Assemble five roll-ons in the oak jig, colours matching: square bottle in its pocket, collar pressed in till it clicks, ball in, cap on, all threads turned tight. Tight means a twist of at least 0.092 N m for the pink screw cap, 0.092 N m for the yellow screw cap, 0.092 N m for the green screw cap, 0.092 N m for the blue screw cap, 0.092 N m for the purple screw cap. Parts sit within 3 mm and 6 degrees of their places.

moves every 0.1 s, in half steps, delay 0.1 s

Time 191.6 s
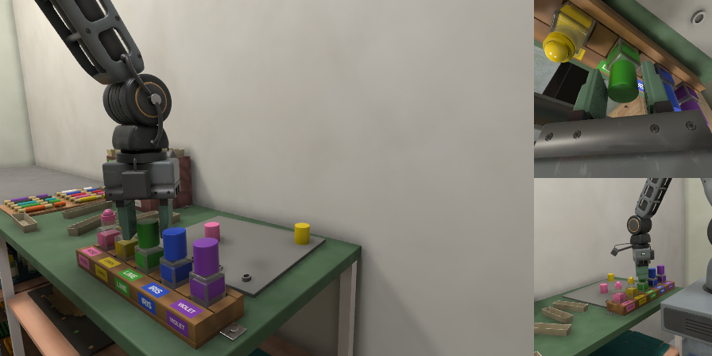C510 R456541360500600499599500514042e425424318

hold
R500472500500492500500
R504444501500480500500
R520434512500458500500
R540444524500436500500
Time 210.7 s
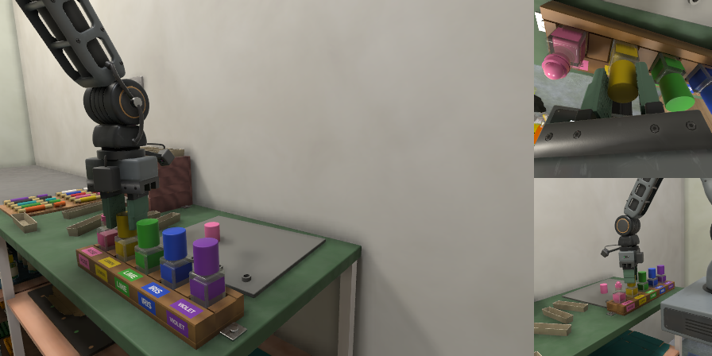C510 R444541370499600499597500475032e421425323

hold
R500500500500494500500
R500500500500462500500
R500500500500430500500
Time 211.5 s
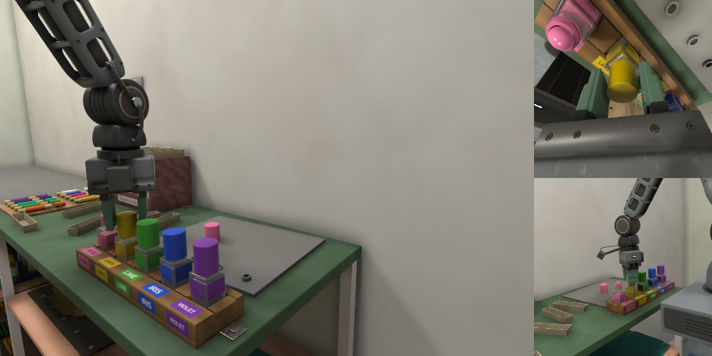C510 R444541370500600499587501549037e421425323

R500500500502424500500
R500498500500440500500
R500498500500466500500
R500500500
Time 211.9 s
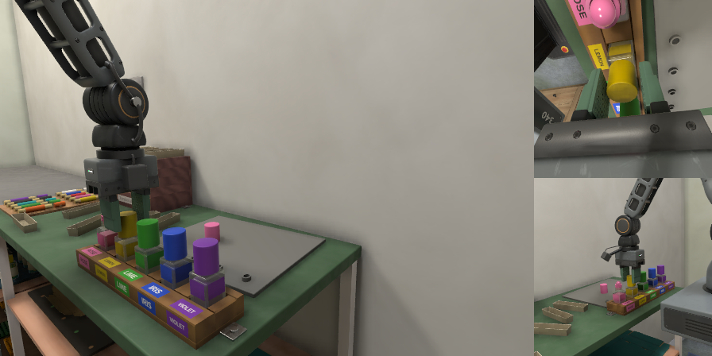C510 R443541370500600500557500582037e421425322

hold
R500500500500502500488
hold
hold
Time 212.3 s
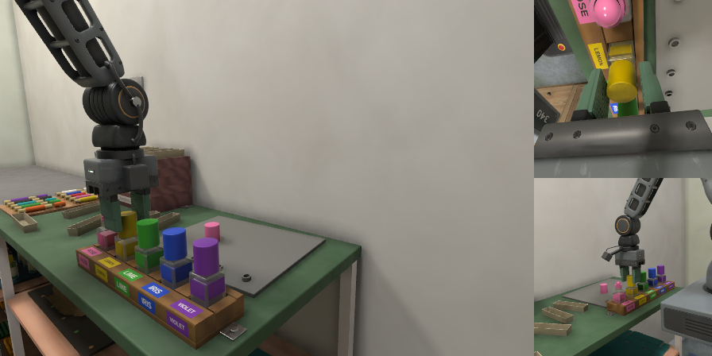C510 R443541370500600500558500582037e421425322

hold
hold
hold
R500500500500502500500
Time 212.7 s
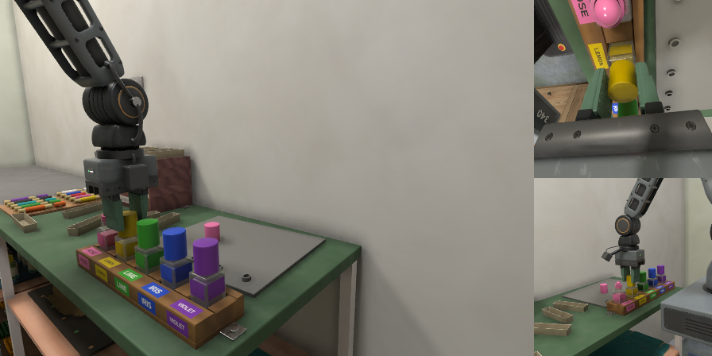C510 R443541370500600500558500582030e421425322

R500500500498514500500
R500500500498530500500
R502500500500542500500
R502500498500548500500
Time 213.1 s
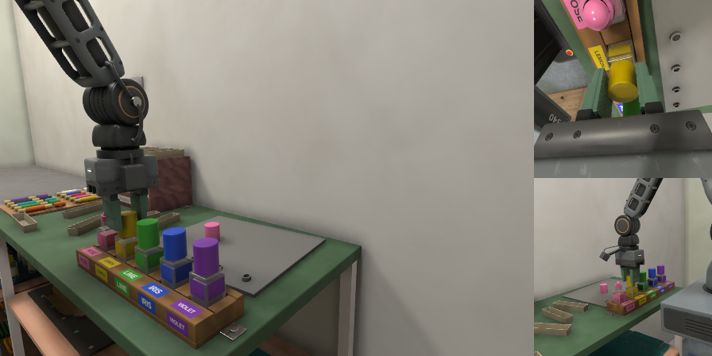C510 R443541370500600500573501569030e421425322

R500500500500546500500
R500500500500542500500
R500500500500536500500
R500500500500530500500
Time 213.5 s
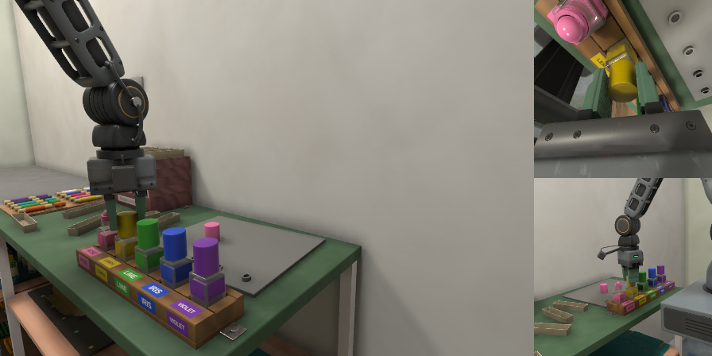C510 R443541370500600500591500542030e421425322

R500500500500520500500
R500500500500514500500
R500500500500510500500
R500500500500510500500
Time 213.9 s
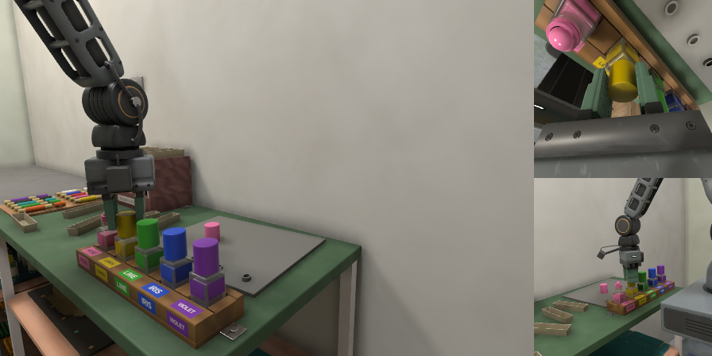C510 R443541370500600500595500531030e421425322

R500500500500510500500
R500500500500510500500
R500500500500500500500
hold
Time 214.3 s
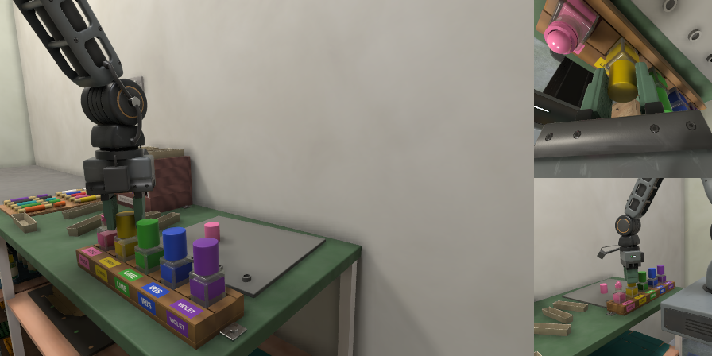C510 R443541370500600500596500528030e420425322

hold
hold
hold
R500500500500500500512
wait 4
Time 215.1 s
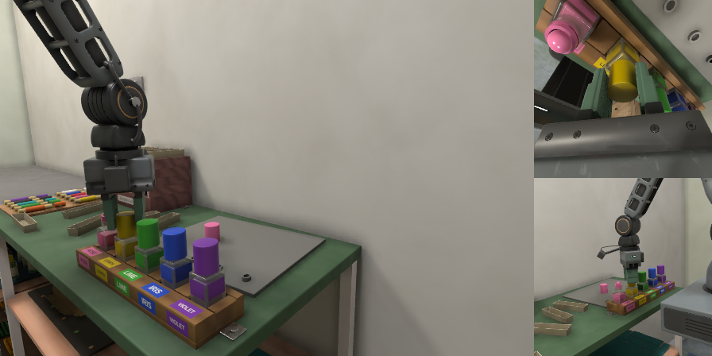C510 R443541370500600500596500528039e421425322

hold
hold
hold
R500480500500488500500
R502458500500472500500
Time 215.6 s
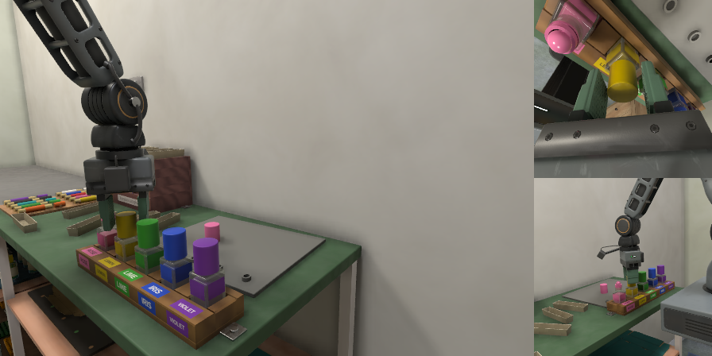C510 R443539370500600500595500532042e420424321

R504440503500444500500
R508436510500420500500
R527460528500410500500
R546496548498408500500
